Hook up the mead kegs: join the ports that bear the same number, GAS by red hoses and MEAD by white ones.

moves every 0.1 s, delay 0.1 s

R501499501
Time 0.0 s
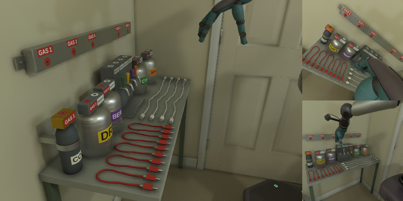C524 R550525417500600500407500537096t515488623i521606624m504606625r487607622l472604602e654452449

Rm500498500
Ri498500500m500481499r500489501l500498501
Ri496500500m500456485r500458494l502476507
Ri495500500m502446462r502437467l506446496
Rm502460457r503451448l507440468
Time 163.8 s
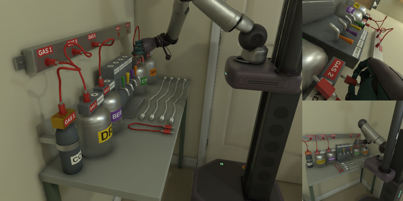C524 R475565557407526525474500403004t518533606i519559608m506545562r490544555l478542551e538489507

R501504500
R501502500
Rt500509494i501489494m500500501r500499500
Rt501511493i502487493
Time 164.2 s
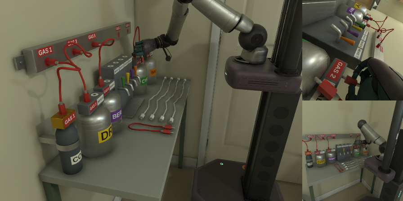C524 R475566557407526525474500403004t518533606i519559608m506545562r490544555l478542551e537491507

Rt502514492i503485492
Rt502516490i503484490
Rt502518489i502482489
Rt502517490i504483490
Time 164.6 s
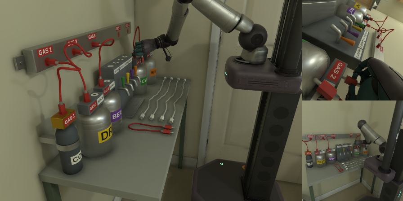C524 R475567556407526525474500403003t518534606i518559607m506545563r490543556l478542551e537491506

Rt503521486i505479486
R502501501t504524483i506476483
R502503502
R502505503t504526482i506474481
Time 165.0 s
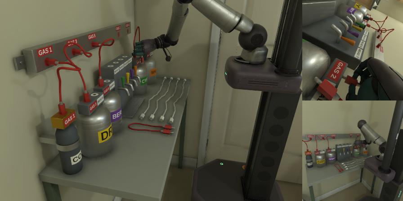C524 R475567557407526525474500403002t518534605i518559607m506545563r490543556l478542551e537491507

R502508504
R503510505
R503511505
R503511505
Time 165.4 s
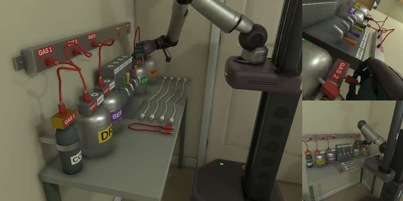C524 R476568557407526525474500403002t518535605i518559607m506545563r490543556l478542551e537492508

R503511505
hold
hold
hold
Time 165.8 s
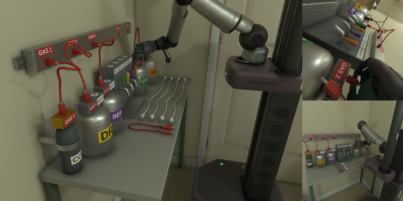C524 R476569557406525524475499403001t516536604i518560608m506545563r490543556l478542551e536493508

hold
R502510504
R502511504
R502512504t506523485i507472480
R502513503
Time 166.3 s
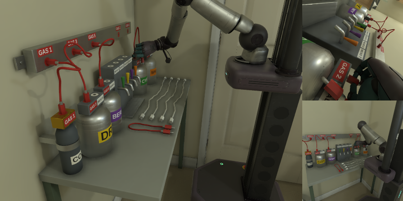C524 R476569558406525524475499403001t516537604i518561608m506545563r490543556l478542551e536493509

hold
hold
hold
R502507503t505522486i506472481
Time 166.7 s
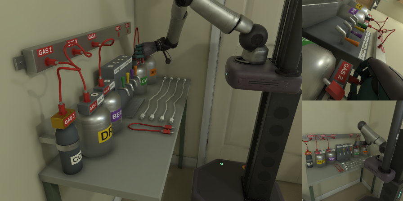C524 R475570558406525525475499403001t516537604i518561608m506545563r490543556l478542551e536494509

R502505502t505518490i506475485m500500499l501500499
R502503501t504514493i504479488r500501499l500500499
R502502500t504510495i504483491m500501498
R502502500t503506498i502487494
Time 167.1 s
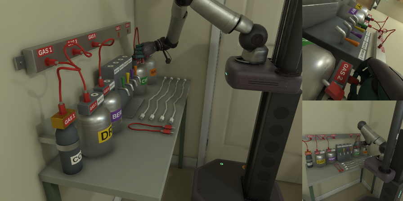C524 R476570557407526525474500403002t515536604i518560608m506545562r490544555l478542550e536494509

R501501499500500500500t503504499i502490496m500499500
Rt503503499m500499501l501500500
R501500499t502503499i501492497
Rt502502499m500500501r500499501l501500501
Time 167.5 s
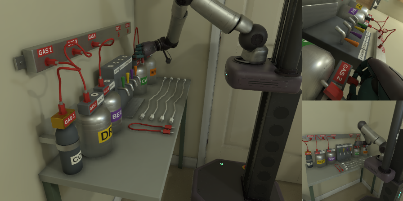C524 R476570557407526525474500403003t516534605i518560609m506545561r490544555l478542550e536493508

R501499499i501493497m500500502r500499502
Rt502502499i501494497m500499503l501499502
R501499500r500499502
Ri501494498m500499502r500499502l501499502
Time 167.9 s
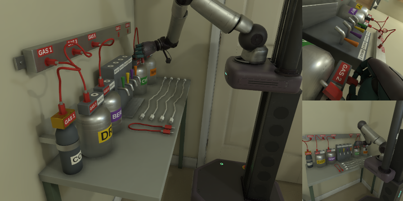C524 R476570557407526525474500403004t516534606i518560609m506544564r490543557l478541552e536493508

Rm500500502
Rm500500502r500499501
Rt501502499r500500501l500500501
R500500500i501495497m500500501
Rm500500501r500500501l500500501
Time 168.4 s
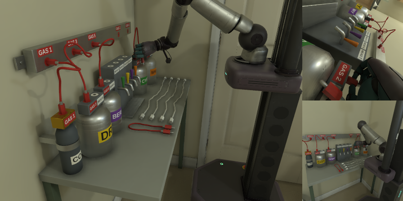C524 R476569557407526525474500403004t517533606i518560609m506544567r490542559l479541553e536493508

hold
Ri501495498m500500501
Rt501501500i501496499
Rt500501500i500499500
Rt500499500i500501500m500500499
Rt500497500i499503500
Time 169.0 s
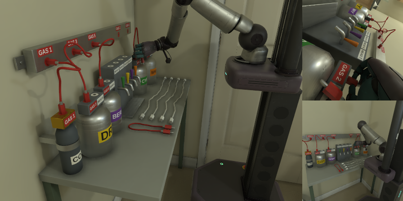C524 R476570557407526525474500403004t516533606i518560609m506544568r490542560l478541554e536493508

Rt500495500i499505499
Rt500491502i499508499m500500503r500500502l500500502
Rt501494501i500505499m500500505r500499504
Rt501499500i500502499m500500506r500499505
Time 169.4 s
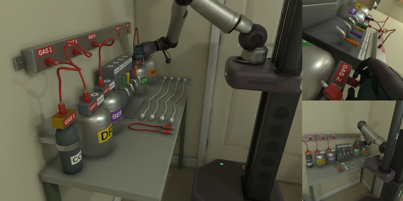C524 R475570557407526525474500403015t516525607i517567609m506544569r490542561l478541555e536493508

Rr500499503l500500502
Rm500500502r500500502
R502499500m500500501
R503498500l501499502
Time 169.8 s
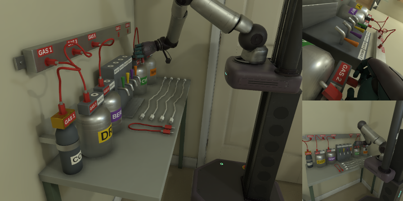C524 R475570557407526525474500403015t517526607i517568608m506544573r490541565l478541557e536493508

R506497500
R513496498
R522494497499500499500
R529493498497501495500
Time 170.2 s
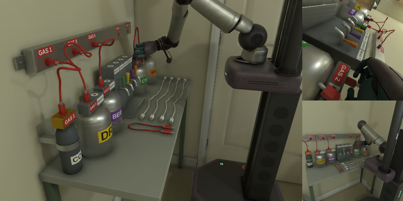C524 R477569557407526525474500403014t517526607i517568608m506544574r490541566l479540559e537492508

R532493501494501491500
R531494508489502486500
R529497514486502483500
R526499521485501482500
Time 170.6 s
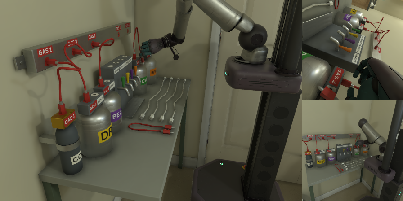C524 R487567557410536524473495404014t517526607i517568608m506544574r490541566l479540559e539488507

R523501524485499482500
R519500522487497485500
R515500518490497488500
R510500511494497492500e502501515
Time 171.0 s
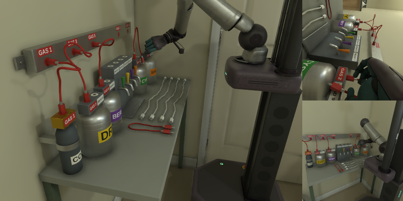C524 R494568563418555516472485405015t517526607i517568608m506544574r490541566l479540559e541487513

R506500506
hold
hold
hold
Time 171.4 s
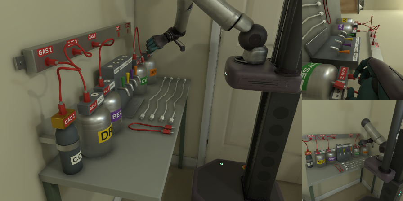C524 R496569565421560512473483405015t517526607i517568608m506544574r490541566l479540559e541487517

hold
R496506501501500501500t500498500i500502500
R491513501502500502500
R486519502503500502500t500498500
R483521503503500502500
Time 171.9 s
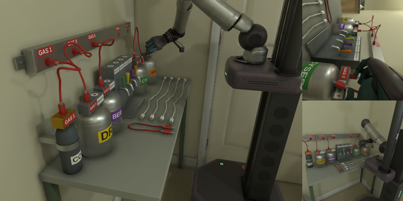C524 R494571565420559512473484405017t517525607i517570608m506544574r490541566l479540559e541488517

R483518503
R484516502
R487511502
R490508501
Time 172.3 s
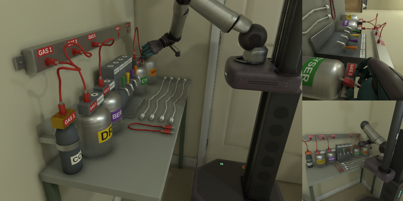C524 R489577566419558514473485405018t517524607i517570608m506544574r490541566l479540559e538493519

hold
hold
hold
R500500500
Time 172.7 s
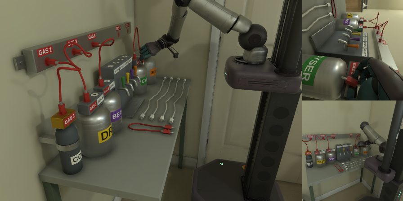C524 R486578567419558514473485405018t517524607i517570608m506544574r490541566l479540559e537494519

hold
hold
hold
R501499500500499500500t500505500i500495500
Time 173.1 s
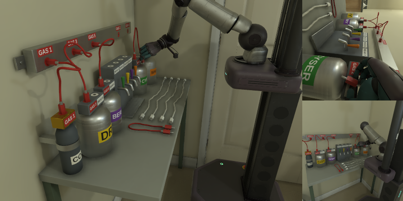C524 R486578567419557514473485405018t517524607i517570608m506544574r490541566l479540559e537495519

hold
Ri500495500
Ri500495500
Rt500501500i500495500
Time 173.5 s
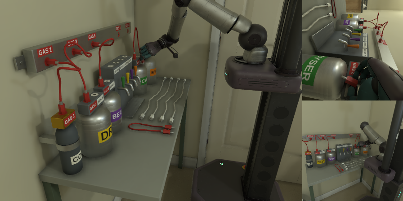C524 R486578567419558513474485404010t517529607i518564608m506544574r490541566l479540559e537495520

Rt500502500i500495500
Rt501503500i501495500
Ri501495500
R502497500t501503498i501497498
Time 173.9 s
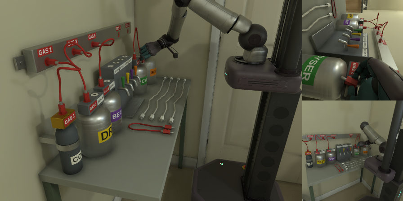C524 R486578567419558513474485404006t518531607i518559609m506544574r490541566l479540559e537495520

R503494500t500507496i501494495m500500497r500500497l500500498
R506486499t501511494i502491493
R509479499t500509495i501491495m500500497l500500497
R510477498t501510496i502490496m500500497r499500497
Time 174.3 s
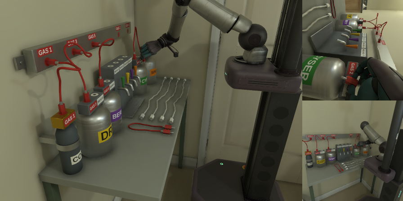C524 R487576567419558513474485404003t518533606i519558606m506544571r491541563l479540557e538494519

R509480498m500500497l501501498
R506486499m500500497r500500497l501501498
hold
Rt501510494i500490495m500500497r500501497l500500498
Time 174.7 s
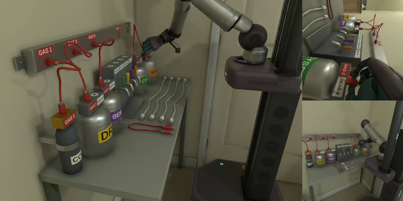C524 R489570566419557513474486404003t517533607i520558607m507544568r490541560l479541554e540489518

hold
Rm500500497r500501497l500500498
hold
R501499500501499500500t502512493i502488493m500501498r500501499l500501499
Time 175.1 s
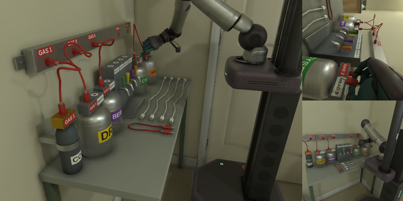C524 R489570566419558513474485404003t517533606i519558607m507544564r490542557l479541552e540489517

R501497498505497501500t503519488i504482488m500501499
R501495495510494501500t503521487i504480487
R500492492515490502500t503522486i505479487r499501499e498498484
R500491490518487503500l500500499
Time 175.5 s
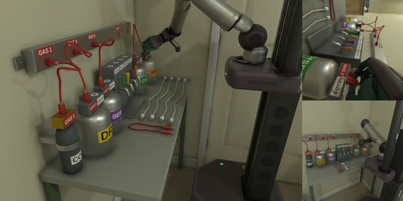C524 R489569565418556513478491403003t518534606i519558607m507545563r490542557l478541552e540488516

R500489489520486503500
R500489488521486503500
R501489488522486503500
R501489488522485503500
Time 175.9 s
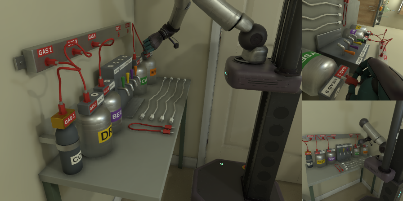C524 R489566562415551513492511401003t518534606i518558607m507545563r490543556l478541551e540487510

R500489489522485504500
R500489489521484504500
R500489489520484504500
R500489490520483504500
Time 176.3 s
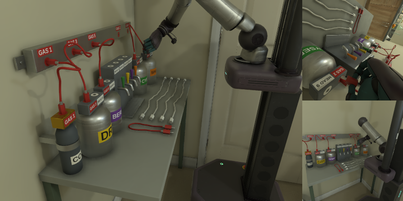C524 R489563558412546510507534406003t518534606i518558607m507545563r490543556l478541551e541485503

R500490491519482505500
R500490492518481505500e500501487
R500490492517480505500e500502489
R500490492516480505500e500502489
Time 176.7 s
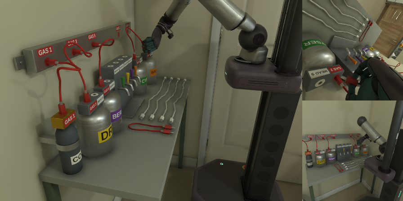C524 R488559555409541502522553418003t518534606i518558607m507545563r490543556l478541551e542484498

R500490492516480506500
R500489492516480506500
R500489492517479506500
R500489493517480505500
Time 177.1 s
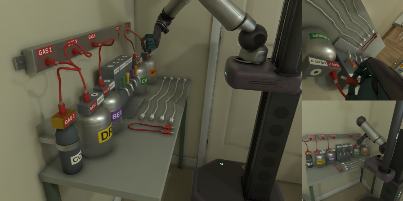C524 R488556552408536489535567435003t518534606i518558607m507545563r490543556l478541551e542484495

R500490492517480505500
R500490492516480506500
R500490492516480506500
R499490492516479507500
